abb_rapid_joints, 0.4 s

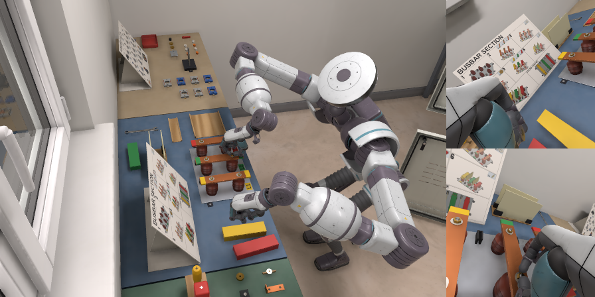R joints 151 26 -99 121 75 -103 123, 658 3 93, 5 -2 -100, 84 -53 5, 0, tips 20 43 133, 27 71 136, 9 55 79. L joints 131 76 -70 105 94 -75 5, 717 430 166, 0 0 -100, -91 42 0, 0, tips 30 -55 100, 26 -59 154, 8 -55 93. Torso joints 249. Base. Camera 988 1242 1262, -17 -73 -66, -98 21 2
T_ROB_R: MoveAbsJ [150.7,25.8,-98.6,120.5,75.5,-103.4,122.7], vmax, fine, tool0;
T_ROB_R: g_MoveTo 0.0;
T_ROB_R: Set_thumb [20.0,43.4,133.4];
T_ROB_R: Set_index [26.9,70.7,136.4];
T_ROB_R: Set_middle [8.7,54.7,79.0];
T_ROB_L: MoveAbsJ [130.9,76.4,-69.9,104.7,93.7,-75.4,4.9], vmax, fine, tool0;
T_ROB_L: g_MoveTo 0.0;
T_ROB_L: Set_thumb [29.8,-54.8,99.8];
T_ROB_L: Set_index [25.9,-59.4,153.5];
T_ROB_L: Set_middle [8.5,-54.6,92.9];
Set_torso [248.7];
Set_base [0.0,0.0,0.0];

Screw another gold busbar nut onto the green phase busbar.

T_ROB_R: MoveAbsJ [153.7,20.4,-102.6,114.7,85.6,-108.3,138.7], vmax, fine, tool0;
T_ROB_R: Set_thumb [28.1,68.8,118.2];
T_ROB_R: Set_index [33.1,45.7,117.7];
T_ROB_R: Set_middle [8.7,54.7,78.9];
T_ROB_L: MoveAbsJ [131.0,76.3,-69.9,104.6,93.8,-75.5,4.8], vmax, fine, tool0;
T_ROB_L: Set_thumb [30.3,-54.9,99.5];
T_ROB_L: Set_index [25.7,-59.1,153.8];
T_ROB_L: Set_middle [8.1,-54.8,92.9];
Set_torso [247.5];
Set_base [0.1,0.1,0.0];
